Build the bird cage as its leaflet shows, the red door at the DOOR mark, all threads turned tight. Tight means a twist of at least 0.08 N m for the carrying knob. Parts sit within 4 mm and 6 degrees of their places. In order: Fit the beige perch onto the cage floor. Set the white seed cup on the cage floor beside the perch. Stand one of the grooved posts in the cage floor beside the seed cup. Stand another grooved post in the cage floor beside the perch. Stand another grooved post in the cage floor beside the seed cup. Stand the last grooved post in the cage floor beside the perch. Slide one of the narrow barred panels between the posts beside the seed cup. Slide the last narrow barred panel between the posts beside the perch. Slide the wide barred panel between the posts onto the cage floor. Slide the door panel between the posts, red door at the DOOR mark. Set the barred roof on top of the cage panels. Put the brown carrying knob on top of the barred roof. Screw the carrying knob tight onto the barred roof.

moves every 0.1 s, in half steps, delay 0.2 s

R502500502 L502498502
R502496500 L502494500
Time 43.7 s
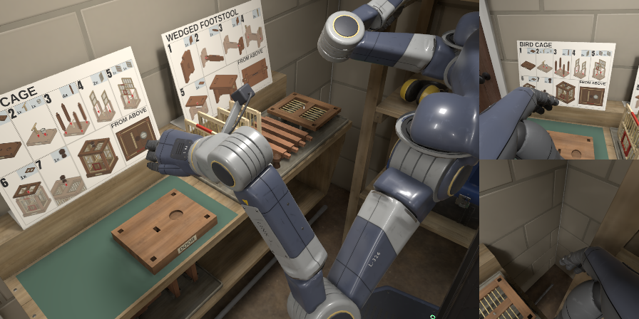C537 R591606546452588503533514593096t515488623i521606624m504606625r487607622l472604602e554582473 L468606395499575567594523476096t515512623i521394624m504394625r487393622l472396602e524643334

R504482500e500482496 L504480500e500482500
R504464500e500464498 L504462500e500466500
R504452502e500456498 L504450502e498454498
R504454502e500458498 L504450502e496454498
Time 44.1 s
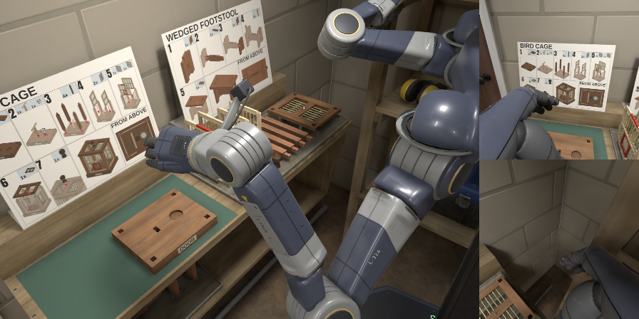C537 R591603546452588503533514593096t515488623i521606624m504606625r487607622l472604602e554581473 L468602395499574567594523476096t515512623i521394624m504394625r487393622l472396602e524641334

R502460502e498462498 L502458502e500460500
R502464500e498464496 L502464500e504464500
R502474500e496466496 L502474500e510472501
R502488502 L504486500
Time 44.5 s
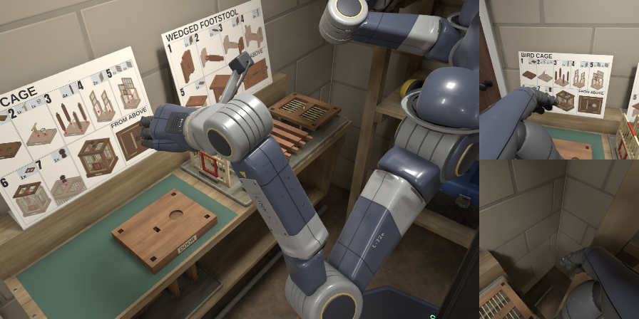C537 R591593546452588503533514593096t515488623i521606624m504606625r487607622l472604602e555571474 L468592395499575567594523476096t515512623i521394624m504394625r487393622l472396602e523631334

L504496502
L502500502
hold
hold
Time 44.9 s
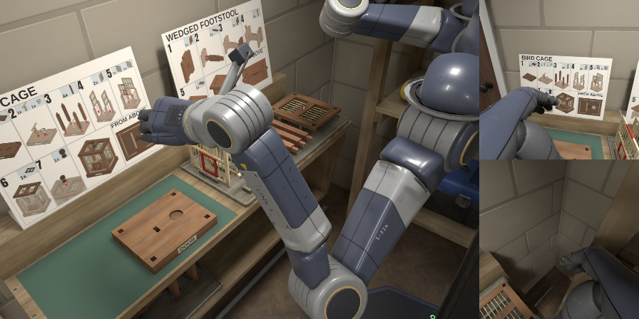C537 R591590546452588503533514593096t515488623i521606624m504606625r487607622l472604602e554567473 L468590395499575567594523476096t515512623i521394624m504394625r487393622l472396602e524627334

R504500500 B500501499
B499507495
B498519486
B498533477
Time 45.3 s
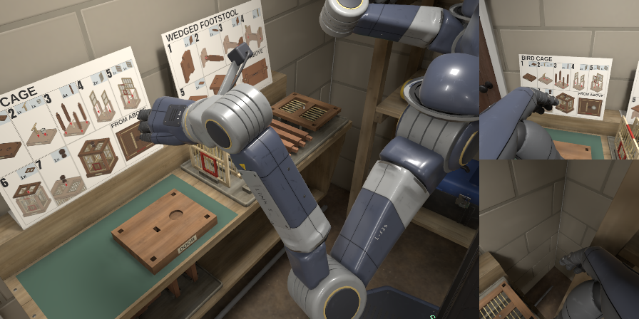C537 R592590546452588503533514593096t515488623i521606624m504606625r487607622l472604602e554567473 L468590395499575567594523475096t515512623i521394624m504394625r487393622l472396602e524627334

B497544469
B497551464
B497554462
B497553463
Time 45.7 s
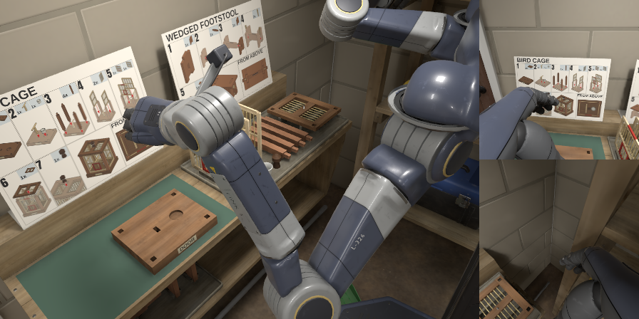C537 R595591534452588507540515590096t515488623i521606624m504606625r487607622l472604602e552567465 L460590394504575566592523468096t515512623i521394624m504394625r487393622l472396602e514627329

B497548465
B497539471
B498528479
B499515489
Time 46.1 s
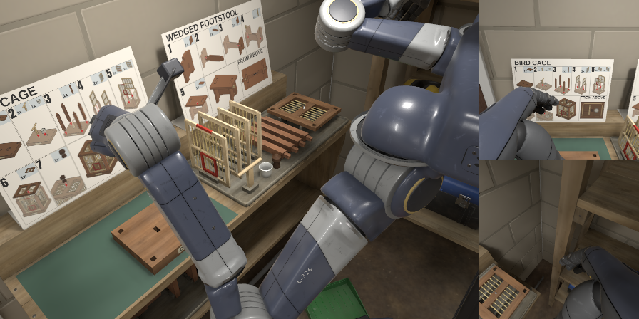C537 R597590515454588513550514586096t515488623i521606624m504606625r487607622l472604602e548567452 L448590390512574566588523458096t515512623i521394624m504394625r487393622l472396602e494627321

hold
hold
hold
hold
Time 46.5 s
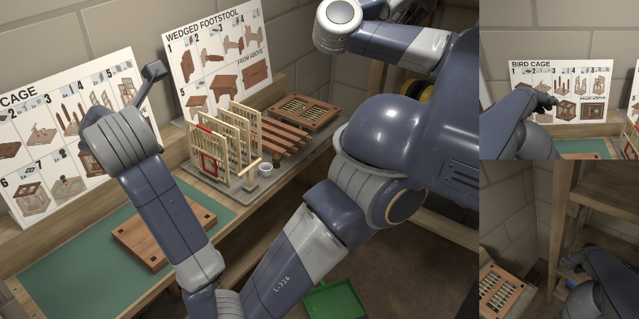C537 R598590511454588514552514584096t515488623i521606624m504606625r487607622l472604602e546567449 L445590390514574565587523456096t515512623i521394624m504394625r487393622l472396602e486627319

hold
hold
hold
hold
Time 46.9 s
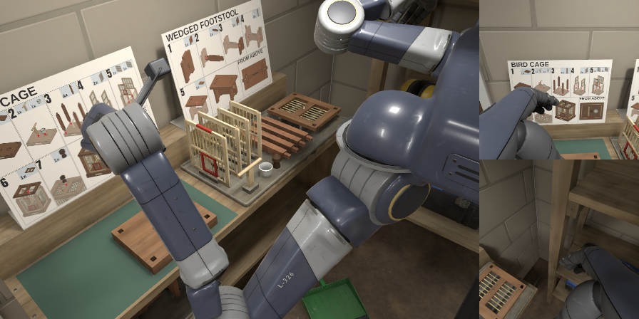C537 R598590511454588514552514584096t515488623i521606624m504606625r487607622l472604602e546567448 L445590391514575565587523456096t515512623i521394624m504394625r487393622l472396602e487627319

hold
hold
R504494502504500498500
R507486509508500497500e499514508
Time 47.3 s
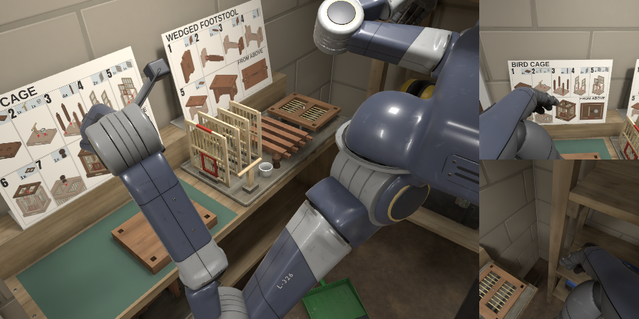C537 R599590511454588514552514584096t515488623i521606624m504606625r487607622l472604602e546567448 L445590391514575565587523456096t515512623i521394624m504394625r487393622l472396602e487627319

R510480517513502495500e500522514
R513472524519502492500e500530516
R515462530523500489500e500536520
R514452534528500485500e503546527
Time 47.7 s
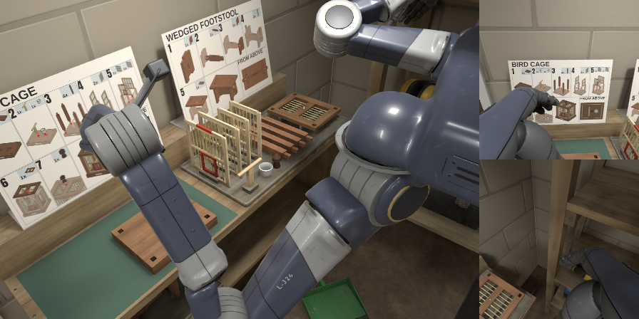C537 R600587514457588521553506584096t515488623i521606624m504606625r487607622l472604602e546569450 L445590390514575565587523456096t515512623i521394624m504394625r487393622l472396602e487627319

R510444535534498482500e509552529
R504436535537496478500e510560531
R494432534539492476500e516566534
R482430532542488473500e524574537
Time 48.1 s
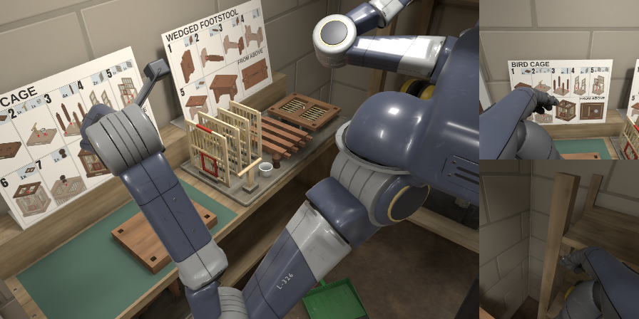C537 R602576522468586541551480583096t515488623i521606624m504606625r487607622l472604602e548578455 L445590391514575565587523456096t515512623i521394624m504394625r487393622l472396602e487627319

R466432530542484469500e530580536
R447438526540478465500e534586532
R427450522539472460500e545586529
R408470515533466460500e551590526
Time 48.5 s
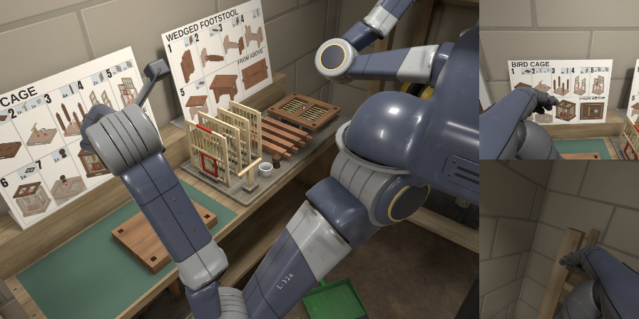C537 R596560530482576563534445576096t515488623i521606624m504606625r487607622l472604602e553594463 L445590391513575565587523456096t515512623i521394624m504394625r487393622l472396602e487627319

R390496509527460459500e560590521
R375524501521454456500e565592514
R366556492515448457500e574590507
R367582480509444461500e582584504
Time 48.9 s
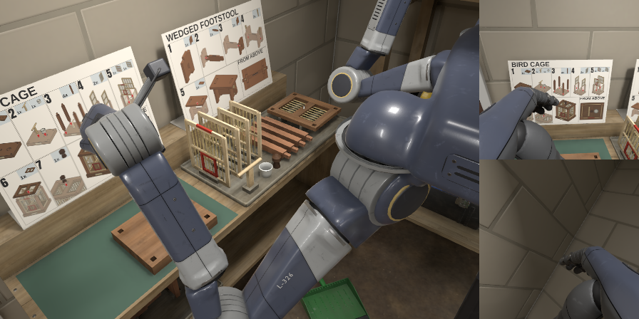C537 R574555534486565575493424565096t515488623i521606624m504606625r487607622l472604602e564612469 L445590391514575565587523456096t515512623i521394624m504394625r487393622l472396602e487627319

R381592470504444466500e586574504
R407578469503452476500e587552510
R440546477504464486500e588526525
R466522484505474493500e587506532
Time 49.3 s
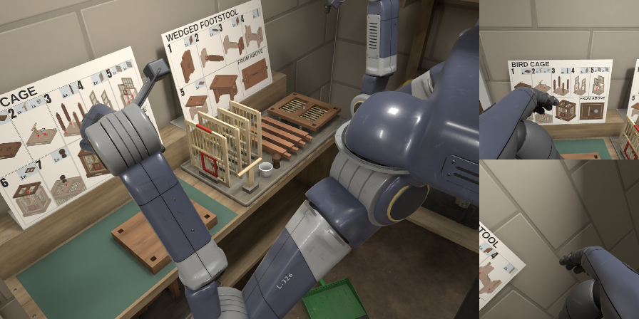C537 R546573529475566571448429548096t515488623i521606624m504606625r487607622l472604602e581630471 L445590391514575565587523456096t515512623i521394624m504394625r487393622l472396602e487627319

R479520489505478495500e589498533
R487530492501480494500e589496529
R491544493495482493500e588496521
R495556491489484493500e585494512
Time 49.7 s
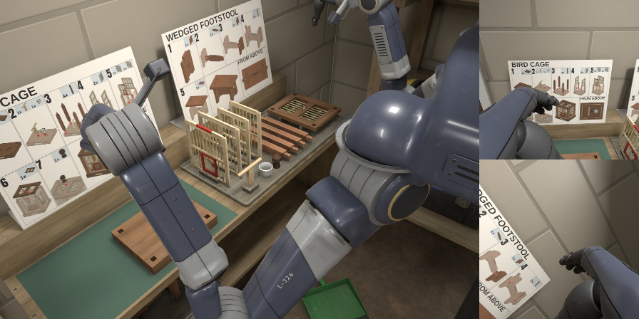C537 R537580526467566567435432534096t515488623i521606624m504606625r487607622l472604602e600633476 L445590391514575565587523456096t515512623i521394624m504394625r487393622l472396602e487627319

R501566490485486494500e584494506
R507570491481488494500e580494501
R513572491479490493500e573492497
R517572490476492495500e568494490 L502498498
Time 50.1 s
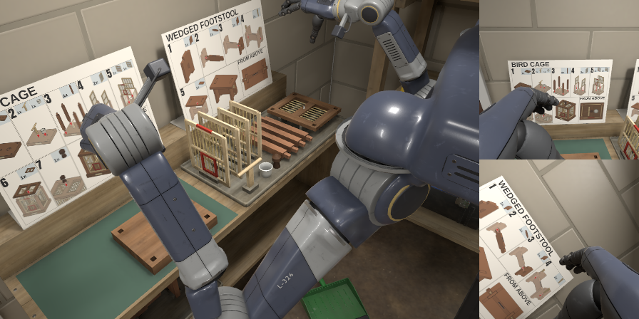C537 R536594524463574557428439532096t515488623i521606624m504606625r487607622l472604602e619632479 L445590391514575565587523456096t515512623i521394624m504394625r487393622l472396602e487627319

R520572488476494497500e562494487
R522566488476496497500e556494487
R522560488478498497500e548492486
R522554488480500498500e540494487
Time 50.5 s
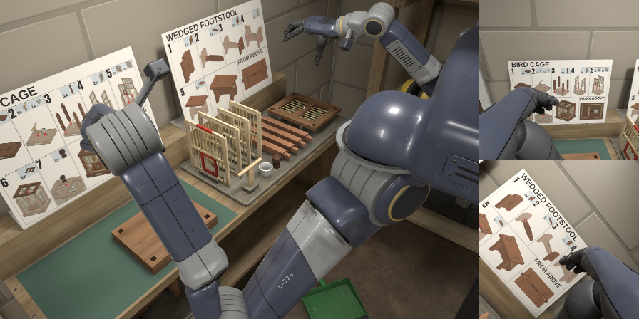C537 R539610521463583541424448538096t515488623i521606624m504606625r487607622l472604602e634631477 L445590391514575565587523456096t515512623i521394624m504394625r487393622l472396602e487627319

R520546488480500500500e534496488
R517536490484500500500e527494489
R515528492488502499500e521494490
R511520493490500499500e513496493
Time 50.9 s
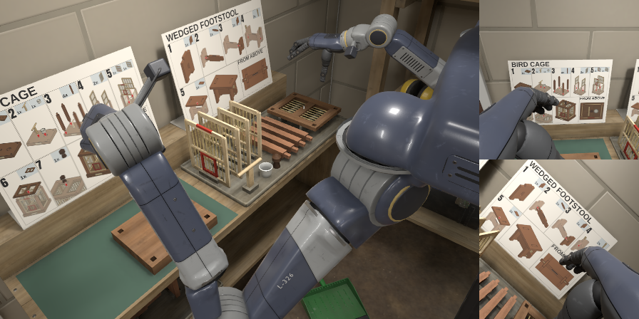C537 R543622518464589528423455545096t515488623i521606624m504606625r487607622l472604602e644630474 L445590391514575565587523456096t515512623i521394624m504394625r487393622l472396602e487627319

R507510495e506498499
R502502496498500500500
R502498498
hold
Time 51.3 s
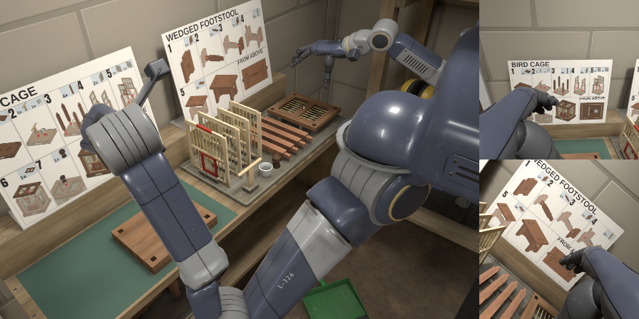C537 R545626517464591522423458548096t515488623i521606624m504606625r487607622l472604602e648630472 L445590391513575565587523456096t515512623i521394624m504394625r487393622l472396602e487627319

hold
hold
hold
R502498498
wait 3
Ri501500500r500494501l500499501
Ri502500500m501500500r500467498l502482507
Rm502500500r502438474l505451500
Ri502500500r502444453l507437474
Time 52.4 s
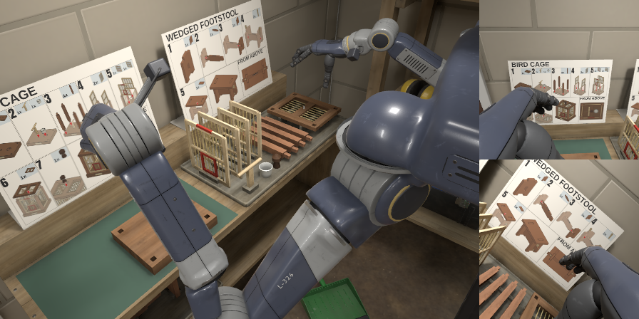C537 R545626517465591522423458548096t515488623i521606624m504606625r488606622l472604602e648630472 L445590391514575565587523456096t515512623i521394624m504394625r487393622l472396602e487627319

Rr503469452l505456454
Rr502493472l503484459
hold
Rr500500498l501500496
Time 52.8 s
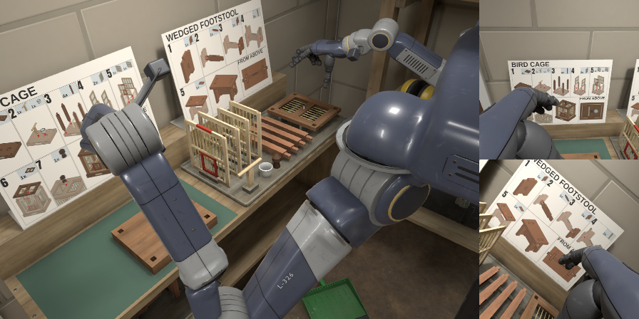C537 R545626517465591522423458548096t515488623i524605624m506606625r490541580l478539581e648630472 L445590391514575565587523456096t515512623i521394624m504394625r487393622l472396602e487627319

R501500494500498502500t500507501i500490501m500492500r500501496l500500497 L506502501500500502500t500493501i500507501m500507500r500508500l500505503
R500504486502494502500t500512501i500485501m500488500 L513510508498500504500t500489501i500512501m500512500r500512500l500509505
R497510473502490504500t500512501i500486500m500488500 L522520515495498505500t500488501i500513501m500512500r500512500l500509504
R493514459502486504500t500513500i500489500m500488500r500500499 L533532524493498509500t500488500i500511500m500512500r500512500l501510504
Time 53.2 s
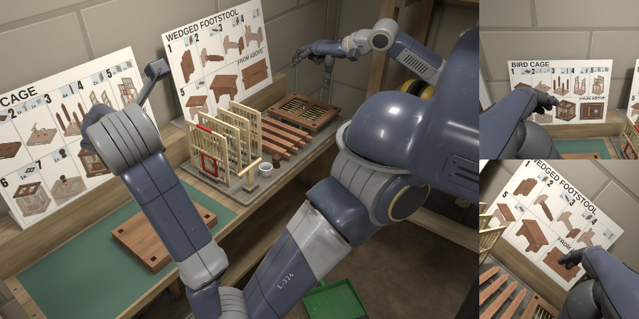C537 R545626516464591522423458548096t515489623i524603625m506605625r490540569l479538562e648630472 L446590391513575565587523456096t515511624i521396625m504395625r487395622l472397603e487627319

R488520446501480506500t500512500i500495500m500488500 L543542531490500513500t500488500i500511500m500512500r500512500l501508503
R487524438503476508500t500511500i500494500m500489500 L550550536488498517500t500488500i500511500m500512500r500512500l500513502
R486526430503472508500t500505500i500495500m500495500e511524461 L554554541486498516500t500487500i500511500m500512500r500512500l500514501
R484526428503472508500t500502500i500498500e510520463 L555554543486498516500t500489500i500512500m500512500r500512500l500511500
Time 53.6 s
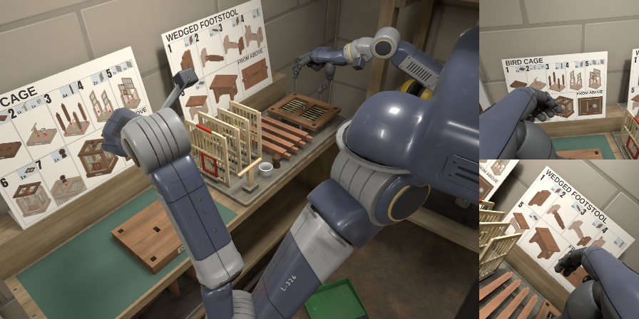C537 R543629508459589519420454539067t515506624i524586625m506588625r490541567l478539559e649634466 L452597396507579561585527455068t515495624i521413626m504411625r488412622l473409608e491633321

R486526434503474508500t500510499i500495500m500496499r500500498l501500499e506518464 L553552545486498516500t500490500i500512500m500512500r500512500l500510499
R487524442501476508500t500501500i500499500m500499500r500500499l501500500e504516470 L553552547486498516500t500491500i500506500m500507500r500505500l500504500
R490518452501480506500t500508500i500495500m500495500r500500498l500500499e503512478 L553552547486498516500t500496500i500505500m500505500r500505500l500504500
R494512465502486504500t500496500i500501500m501501500r500500501l500500501e502508486 L551552548486498516500t500497500i500503500m500503500r500503500l500503500
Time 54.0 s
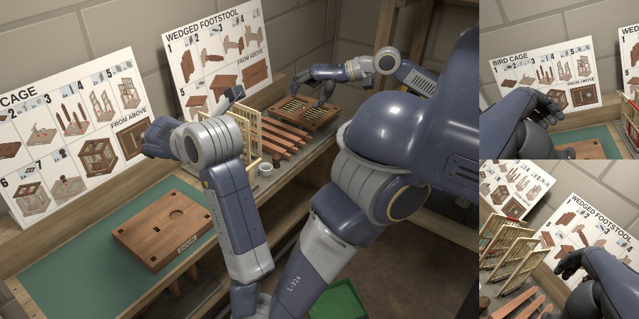C537 R539635493450586512417448521055t515513624i524582625m506582625r490540566l479539559e650640458 L463610405496585553582533454039t515481624i521427626m504427625r488427622l473424609e498641325

R497508477500492502500t500497500 L550550550486498516500m500501500
Rm500502500 L550548550486498514500t500492498i500505499m500502499e517518530
R500500496 L550548552484498514500t500498500i500501500m500501500e508510531
L548548554484498516500i500499500e502508536
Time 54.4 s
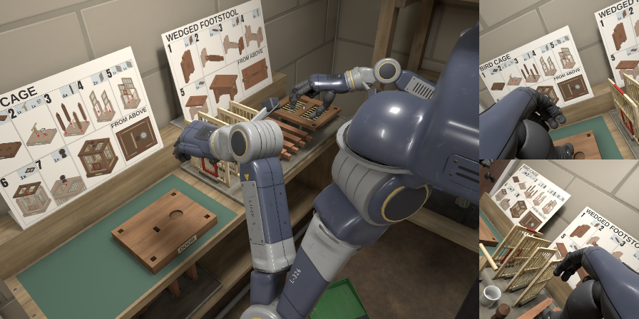C537 R536638485446584507417445511051t515514624i524580625m506581625r490540566l479539559e651642454 L474621416484589543578538451029t515476625i521432626m504432625r488432622l472429609e505648332

L548546556484498516500i500498500e495504542
L546544556484498516500e486498549
L546544558484498514500e483494556
L545544560484498514500e480490566
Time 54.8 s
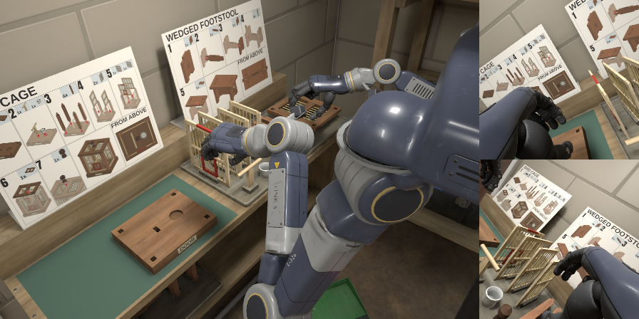C537 R536638485446584507417445511054t515513624i524581625m506581625r490540566l479539560e651642454 L484632428473591532575541447026t515474624i521433625m504433625r488432622l472430609e506650340

L545542562484498514500e483486573
L545540562484498514500e489484579
L543538560486498514500e495482578
L540534555486500512500
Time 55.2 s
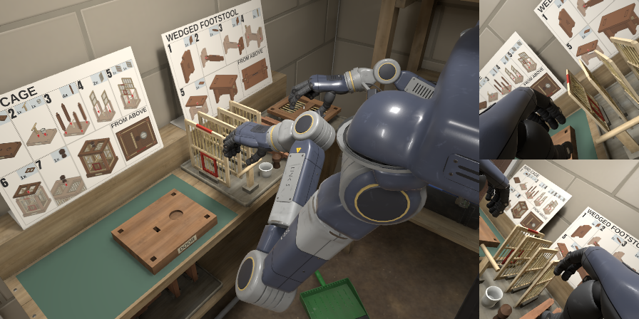C537 R536638485446584507417445511054t515513624i524581625m506581625r490540566l479539560e651642454 L494642441463591520571542443026t515474624i521433625m504433625r488432622l472430609e502647355

L533526544489500509500
L523520529493500505500
L514512518496500504500
hold
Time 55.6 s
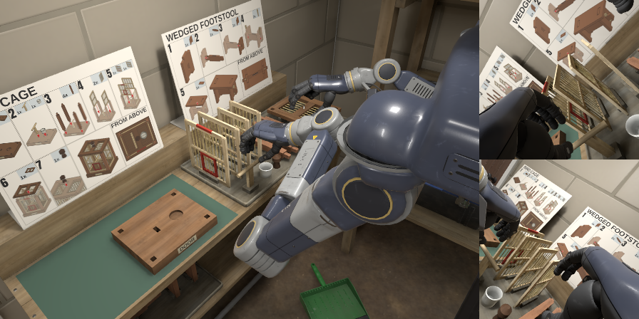C537 R536638485446584507417445511054t515513624i524581625m506581625r490540566l479539560e651642454 L502650453454588510567542440026t515474624i521433625m504433625r488432622l472430609e503644370

hold
hold
hold
hold
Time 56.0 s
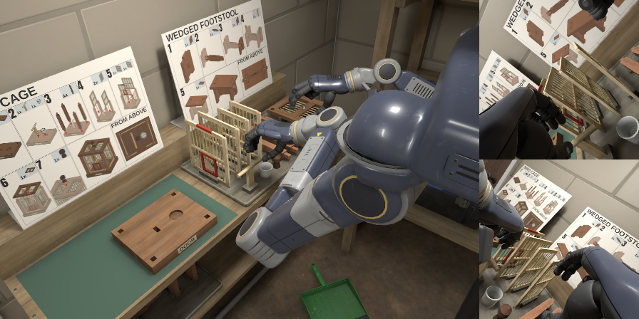C537 R536638485446584507417445511054t515513624i524581625m506581625r490540566l479539560e651642454 L504651455452588508567542439026t515474624i521433625m504433625r488432622l472430609e503643374

R498500496 L500498496
L501498494
hold
hold
hold
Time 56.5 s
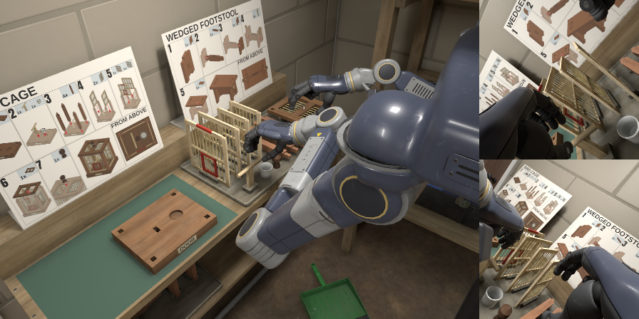C537 R536638485446584507417445511054t515513624i524581625m506581625r490540566l479539560e651642454 L504651455453588508567542439026t515474624i521433625m504433625r488432622l472430609e503643373

L494512499
L486526500
L478538501
L472546501
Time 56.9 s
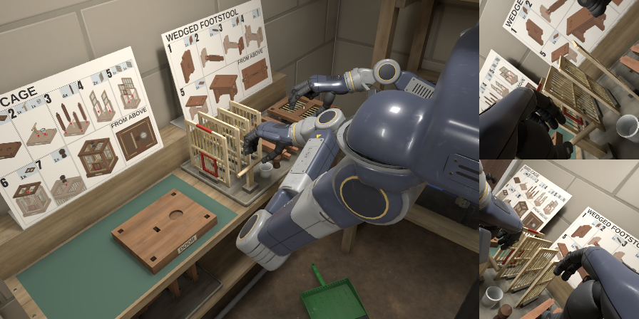C537 R536638485446584507417445511054t515513624i524581625m506581625r490540566l479539560e651642454 L503653455453588508567542439026t515474624i521433625m504433625r488432622l472430609e503643372

L476540501e496506479
L484530500e495502487
L492514499
hold
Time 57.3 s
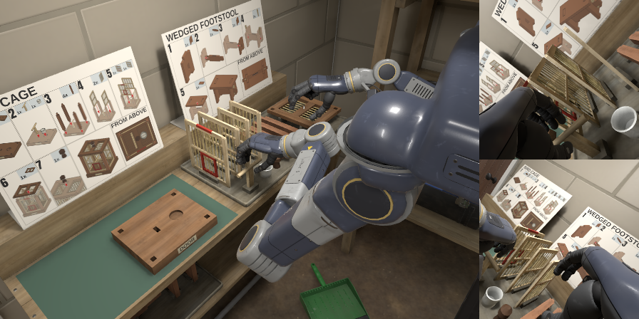C537 R536638485446584507417445511054t515513624i524581625m506581625r490540566l479539560e651642454 L498662456452588508567542439026t515474624i521433625m504433625r488432622l472430609e504646367

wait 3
Lt500494500i500504500m500505500r500505500l500505500
hold
Li500504500m500505500r500505500l500505500
Lt500495500i500505500m500505500r500505500l500505500
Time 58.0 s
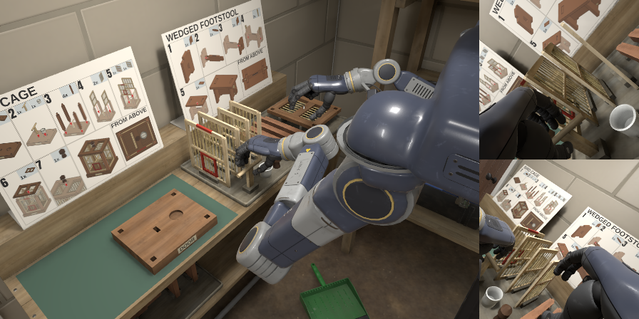C537 R536638485446584507417445511054t515513624i524581625m506581625r490540566l479539560e651642454 L497663456453588508567542439024t515473625i521433625m504434625r488433622l472431609e503646367

Lt500496500m500505500r500505500l500505500
Lt500495500i500505500m500505500r500505500l500505500
Lt500495500i500505500m500506500r500505500l500505500
Lt500500499i500505500m500501500r500505500l500505500
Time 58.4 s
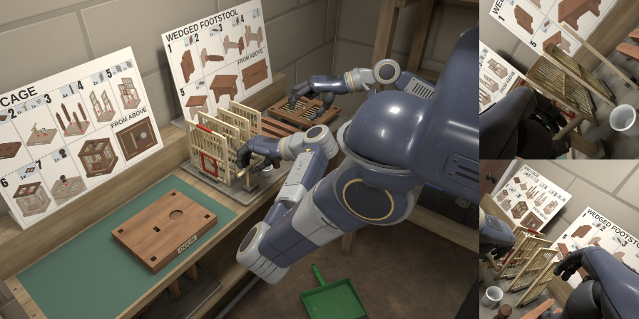C537 R536638485446584507417445511054t515513624i524581625m506581625r490540566l479539560e651642454 L497663456453588508567542439011t515466625i521439625m504440626r488440622l472438609e503646367

Lt500494498i500502499m500502499r500504500l500504500
Lt501488496i500504498m500502498
Lt502483494i500505497m500504497
Lt502485495m500504498r500501500
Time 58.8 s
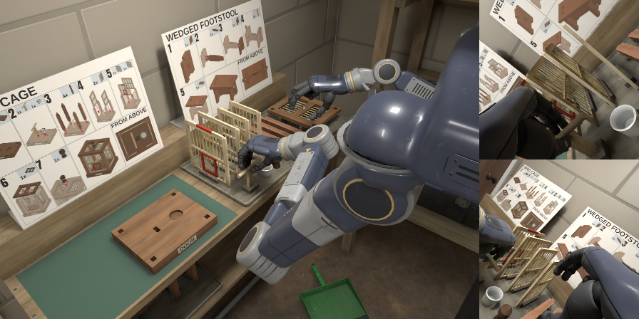C537 R536638485446584507417445511054t515513624i524581625m506581625r490540566l479539560e651642454 L497663456453588509567542439008t515466625i521443626m504443626r488446622l472444609e503646367

Li499508498m500506498l500501500
Lt501487496i499509497r500502499
Lr500503499
hold
